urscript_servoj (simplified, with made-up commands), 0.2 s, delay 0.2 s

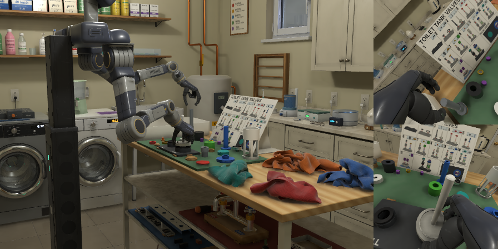R joints 84 25 -115 109 8 -56 58, 439 -83 68, 7 41 -91, 99 -16 0, 50, tips 16 3 124, 15 92 125, 6 45 63, -10 42 56, -22 42 51. L joints 36 68 -54 55 59 -68 -14, 681 277 215, 0 0 -100, -94 35 0, 40, tips 15 -20 124, 23 -74 125, 6 -74 125, -10 -40 66, -21 -39 59. Torso joints 703. Base. Camera -468 -1840 451, 46 87 -15, 88 -47 0
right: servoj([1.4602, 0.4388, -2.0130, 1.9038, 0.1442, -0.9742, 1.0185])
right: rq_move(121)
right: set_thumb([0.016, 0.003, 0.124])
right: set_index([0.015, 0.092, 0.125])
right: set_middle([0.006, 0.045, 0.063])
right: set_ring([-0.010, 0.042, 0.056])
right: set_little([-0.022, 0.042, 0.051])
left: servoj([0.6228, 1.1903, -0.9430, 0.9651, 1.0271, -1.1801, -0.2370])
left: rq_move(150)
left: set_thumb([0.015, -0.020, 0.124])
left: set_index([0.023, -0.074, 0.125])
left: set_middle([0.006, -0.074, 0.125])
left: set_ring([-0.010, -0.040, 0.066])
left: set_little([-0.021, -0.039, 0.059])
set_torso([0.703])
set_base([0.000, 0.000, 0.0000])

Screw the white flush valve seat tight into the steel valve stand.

right: servoj([1.5189, 0.3300, -2.0992, 1.9195, -0.0994, -1.0884, 1.2153])
right: rq_move(160)
right: set_thumb([0.017, 0.016, 0.124])
right: set_index([0.016, 0.077, 0.126])
right: set_ring([-0.011, 0.043, 0.056])
right: set_little([-0.021, 0.041, 0.052])
left: servoj([0.6222, 1.1901, -0.9430, 0.9632, 1.0270, -1.1787, -0.2380])
left: set_thumb([0.015, -0.019, 0.124])
left: set_middle([0.007, -0.074, 0.125])
set_base([0.000, 0.000, 0.0002])
